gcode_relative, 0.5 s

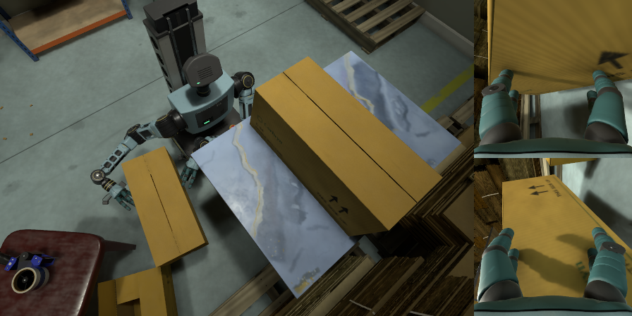R 228 -590 332, 90 29 -31, -34 7 -94, 112, tips 19 -66 131, 19 66 131, -19 66 131, -19 -66 131. L 286 -313 336, 41 -81 -43, -60 12 -79, 112, tips 19 67 131, 19 -67 131, -19 -66 131, -19 66 131. Camera 721 -338 1573, -28 25 -93, 60 80 3

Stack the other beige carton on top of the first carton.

T1 G91 G1 X-0.2 Y0.4 Z48.7 A0.0 B0.0 C-0.2 S111.7
T2 G91 G1 X-0.4 Y0.2 Z48.3 A0.0 B0.0 C0.0 S102.6
T2 M100 (thumb) 0.0 -1.1 -0.6
T2 M100 (index) 0.0 1.2 -0.4
